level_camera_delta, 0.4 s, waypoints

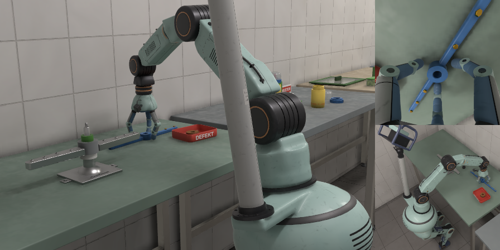R -163 397 1588, 0 100 0, -77 -1 64, 62, tips 0 -39 146, 34 19 146, -34 20 146. Base. Camera 415, -1 22 97, 100 2 0

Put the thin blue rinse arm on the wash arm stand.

R500500500500500500491t500505500i496498500m504498500 B500500500
